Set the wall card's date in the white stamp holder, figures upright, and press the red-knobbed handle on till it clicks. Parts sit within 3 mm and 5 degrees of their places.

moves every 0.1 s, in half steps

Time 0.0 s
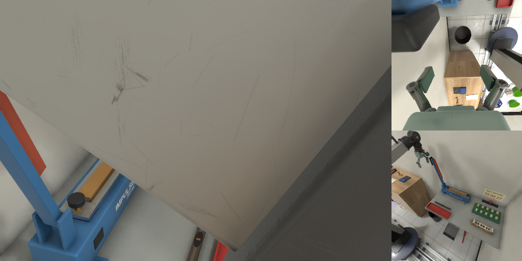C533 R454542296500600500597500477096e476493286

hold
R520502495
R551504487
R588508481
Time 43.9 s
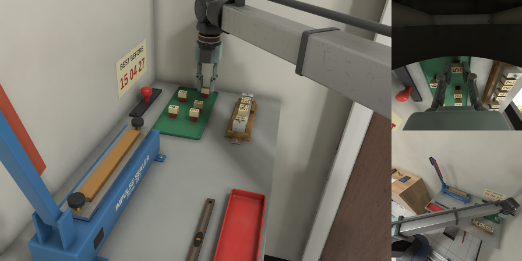C533 R514612491500600500598500479023e526554469

hold
hold
R500500500500500500496
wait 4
R500468500
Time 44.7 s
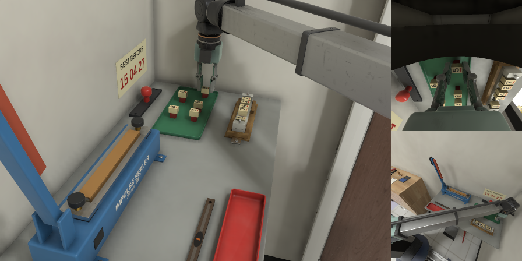C533 R514612491500600500598500479023e526554469

R501438496
R511420480
R523428458
R543454429500502500500
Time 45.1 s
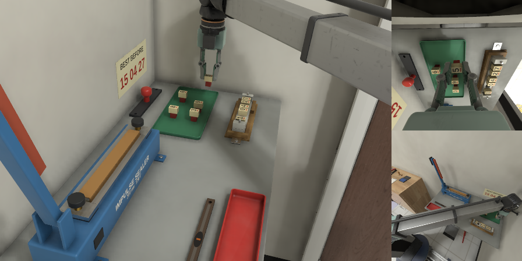C533 R516600487500600500598500479023e527544466

R558476404
R567494387500504500500
R569500384
R567502385
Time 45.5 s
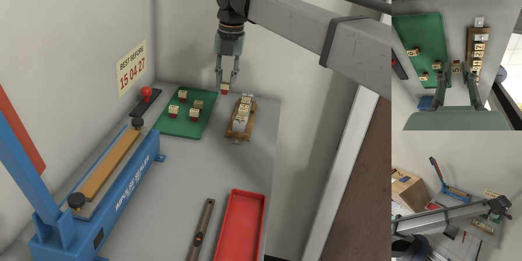C533 R528598468500600501597500477023e538542448

R565502393
R552512412
R539524436
R522532464
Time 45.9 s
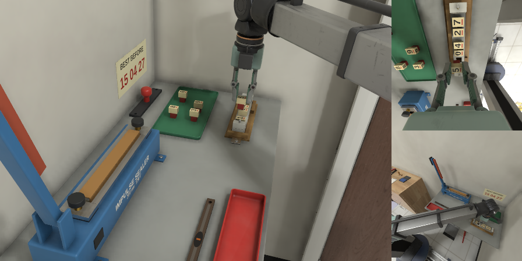C533 R537601453500600500597500477023e548543431

R510534484
R503528497
R500524500
hold
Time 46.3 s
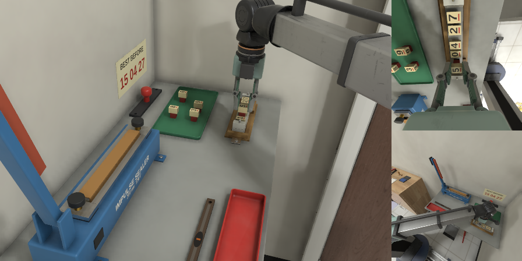C533 R537605452500600500597500477023e549548430

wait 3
R500500500
R498502499
R499506498
R498510499
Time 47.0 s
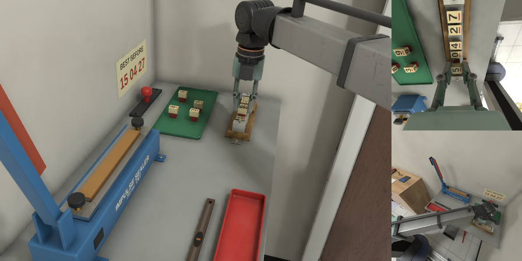C533 R537606452500600500597500477023e549549429

R500514500
R500514500
R500514500
R500514500
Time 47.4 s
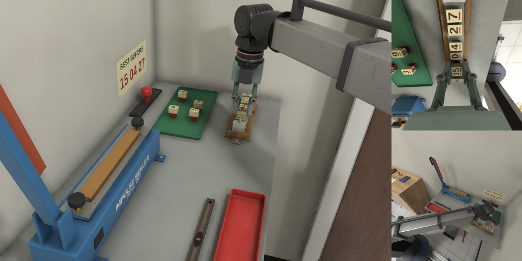C533 R537608452500600500597500477023e549551429

R500514500
R500514500500500500517
R500512500
hold
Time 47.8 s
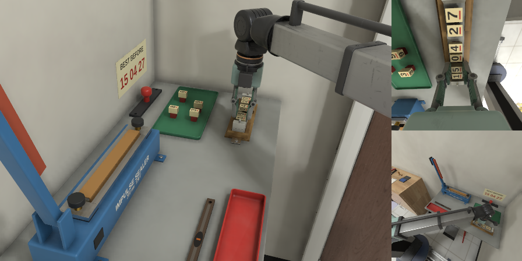C533 R537611452500600500597500477025e549553429

hold
hold
hold
R500470500500500500505
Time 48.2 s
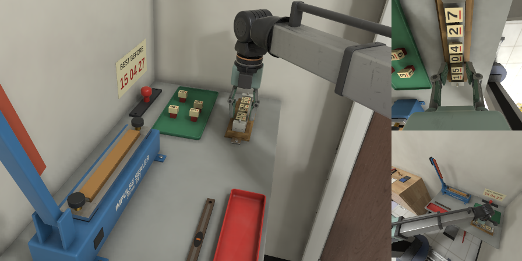C533 R537611452500600500597500477043e549553429

R496444501
R477434509502492499500
R456448519506480500500
R437470529511460499500
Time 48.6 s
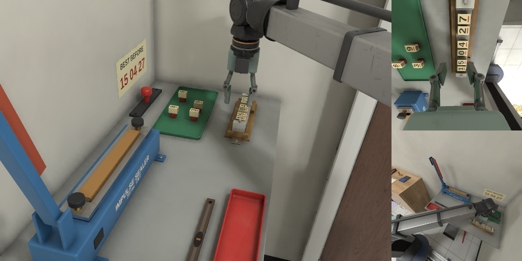C533 R532601454500600502599500484045e546545430

R430486531515442500500
R432496530518432501500
R437500529520428503500
R442500526519428505500
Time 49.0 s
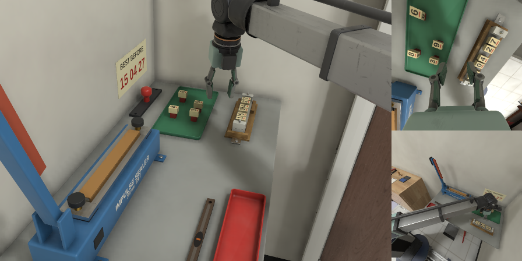C533 R521600459497599512597500524045e536544431

R444500525519428507500
R444500523518428509500
R444500523518428511500
R444500523515428512500
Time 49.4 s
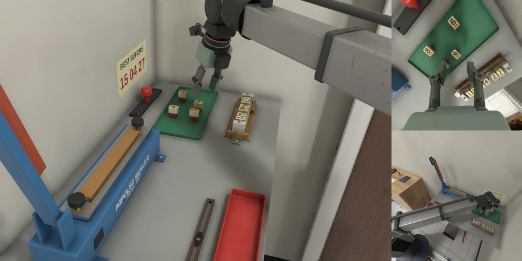C533 R512600462486597518581500559045e533545431

R442500524515428514500
R440500526512428516500
R433498526512428518500
R422498531508436517500
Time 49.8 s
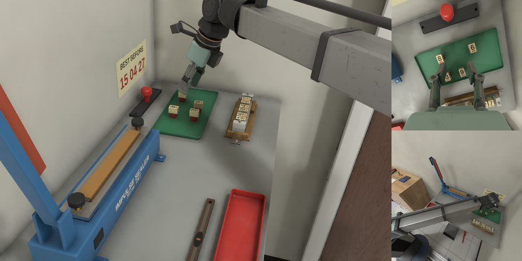C533 R500600467468593515544500590045e532547436

R407500538507446514500
R398500544504466509500
R398502544
R412504537
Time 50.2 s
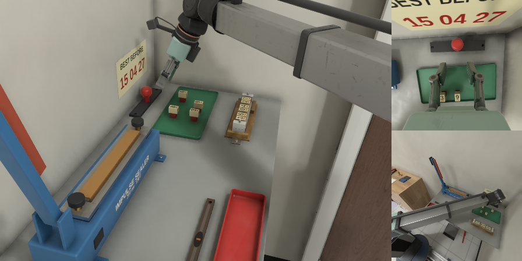C533 R482600474460591510525500597045e521548447

R429508527
R454514519
R470518511
R484518506
